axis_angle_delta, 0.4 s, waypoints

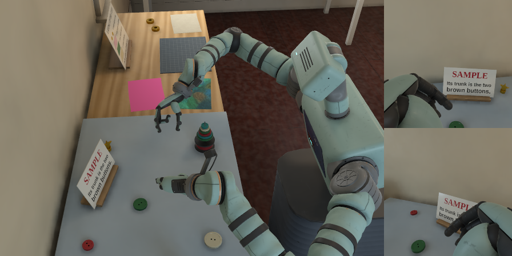R 594 -61 182, -3 74 -67, 100 4 0, 28, tips 12 11 105, 12 67 106, 5 36 62. L 593 142 181, 8 -74 -67, -99 -11 0, 22, tips 13 -15 104, 13 -64 105, 6 -37 62. Base. Camera 579 839 994, -5 -74 -67, -100 7 -1

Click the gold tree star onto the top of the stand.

right position: 1.9 -1.5 -0.4; rotation: -0.04 0.02 -1.00 5.0; gripper: 2.1; thumb: 0.0 0.5 0.0; index: 0.0 -0.6 0.0; middle: 0.0 0.0 0.0
left position: 0.0 -0.1 0.0; rotation: 0.96 -0.15 -0.23 0.1; gripper: 2.3; thumb: 0.0 0.0 0.0; index: 0.0 0.1 0.0; middle: 0.0 0.0 -0.1
base: 0.0 0.0 0.0
